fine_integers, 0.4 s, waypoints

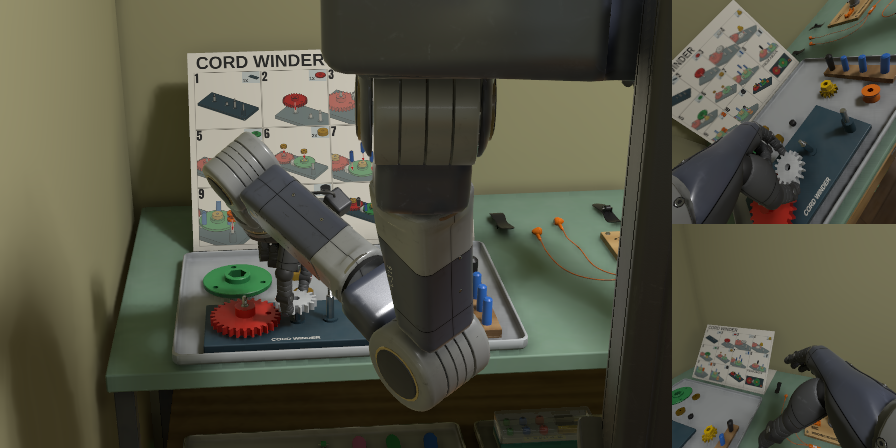R 567 -12 1089, 16 68 -72, 92 15 35, 96, tips 15 -12 123, 21 106 124, 4 106 125, -13 107 122, -28 104 102. L 459 395 855, 0 -1 -100, -99 16 -1, 28, tips 15 -17 124, 15 -75 126, 6 -45 62, -10 -42 56, -22 -42 51. Base. Camera -781 150 1499, 91 14 -40, 15 -99 -1
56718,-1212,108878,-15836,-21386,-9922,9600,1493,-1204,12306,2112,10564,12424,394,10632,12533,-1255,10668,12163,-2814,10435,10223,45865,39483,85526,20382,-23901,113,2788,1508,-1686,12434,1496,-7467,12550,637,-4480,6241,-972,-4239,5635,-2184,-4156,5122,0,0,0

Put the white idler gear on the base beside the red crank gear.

56700,-1225,108892,-15832,-21388,-9941,9600,1492,-1200,12307,2113,10562,12425,393,10631,12533,-1256,10666,12164,-2815,10434,10224,45915,39492,85092,20379,-23910,-5,1249,1508,-3486,12134,1662,-5736,12190,637,-4483,6233,-1072,-4339,5535,-2135,-4114,5157,8,5,2
